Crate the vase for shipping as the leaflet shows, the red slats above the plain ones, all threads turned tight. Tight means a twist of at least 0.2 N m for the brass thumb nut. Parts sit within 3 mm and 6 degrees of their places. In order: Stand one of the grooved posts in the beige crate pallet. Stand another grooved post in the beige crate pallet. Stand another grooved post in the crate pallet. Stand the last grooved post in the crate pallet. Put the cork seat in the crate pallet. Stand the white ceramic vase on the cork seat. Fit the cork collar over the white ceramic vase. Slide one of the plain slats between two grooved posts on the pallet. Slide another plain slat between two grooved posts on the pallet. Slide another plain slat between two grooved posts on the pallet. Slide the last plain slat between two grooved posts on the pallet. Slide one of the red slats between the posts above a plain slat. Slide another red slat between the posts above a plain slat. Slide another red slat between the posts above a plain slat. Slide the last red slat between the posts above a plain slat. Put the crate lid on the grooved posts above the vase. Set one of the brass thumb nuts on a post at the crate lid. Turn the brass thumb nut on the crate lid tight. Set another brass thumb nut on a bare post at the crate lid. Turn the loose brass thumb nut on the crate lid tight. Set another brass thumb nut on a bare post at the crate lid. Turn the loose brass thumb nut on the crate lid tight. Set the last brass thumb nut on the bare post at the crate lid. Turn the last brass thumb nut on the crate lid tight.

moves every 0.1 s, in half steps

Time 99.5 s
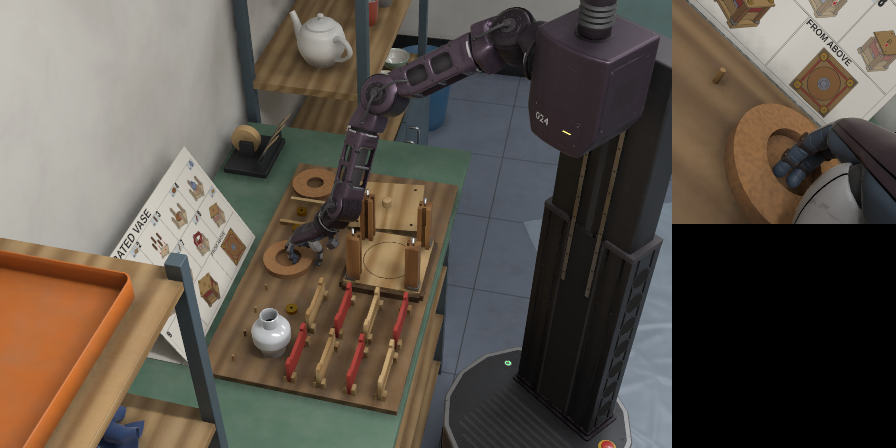C542 R467862617500600500404500527045t512511604i519568605m505568605r492533555l482533550e516764641

R503500500500500500500
Rt500506500i501494500m500494500
Rt500512500i500488500m500488500
Rt500512500i500488500m500489500
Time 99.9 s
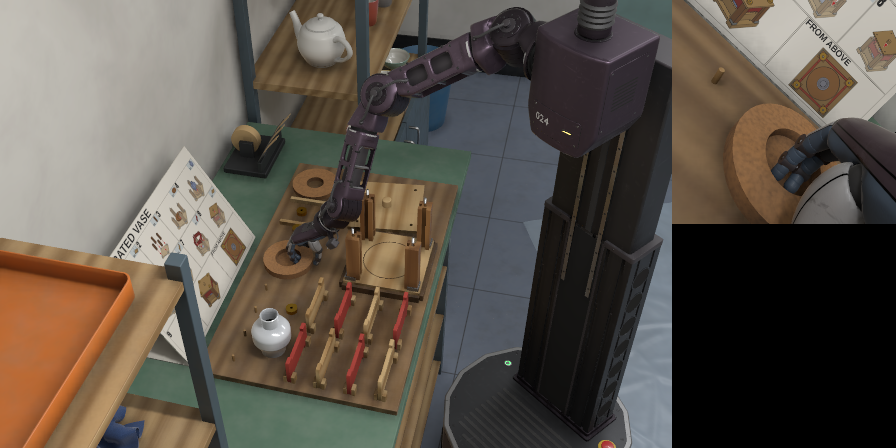C542 R467862617500600500404500527030t512518604i520561606m505560605r492533555l482533550e516764641

Rt500510500i500488499m500490500
Rt500500501i500498500m500499500
Rt501503499i499498499m500498499
Rt501509497i499496498m500497498r500500498l500500498
Rt501511497i499494498m500495498l501500498
Rr500500497
